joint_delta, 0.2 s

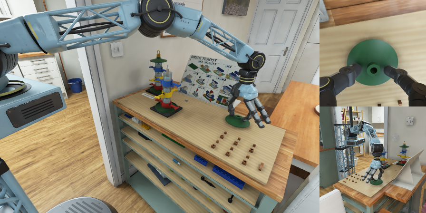R joints 40 74 -18 43 16 63 68, 687 -683 54, -3 -5 -100, -50 -86 6, 45, tips 0 -35 176, 30 124 157, 0 33 178, -30 124 157. Torso joints 635. Camera -103 -609 471, 79 38 -48, 44 -90 1

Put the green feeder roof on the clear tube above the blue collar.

R500500500500500500500483t500510500i500499501m500491500r500499500
